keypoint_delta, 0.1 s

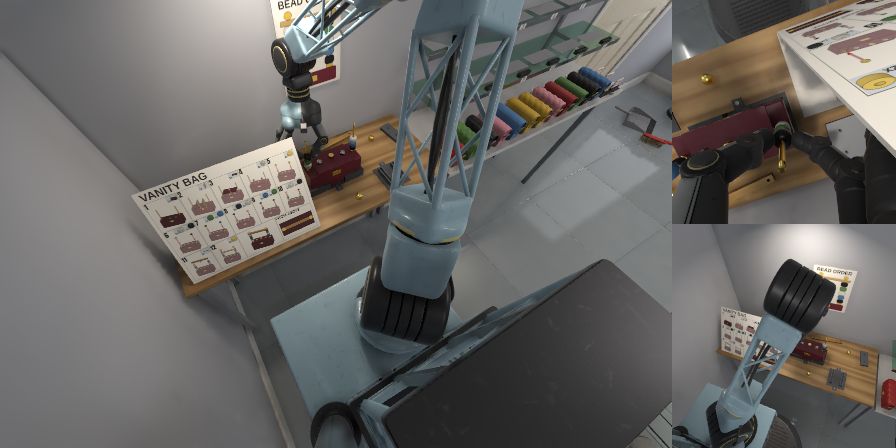R -95 636 638, 2 98 -17, -99 0 -11, 18, tips 0 -23 175, 30 102 174, 0 18 178, -30 95 176. Camera 799, 0 86 51, 100 0 0

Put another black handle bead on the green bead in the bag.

R500498500495500500504500501t500499500i500501500m500501500r500500500
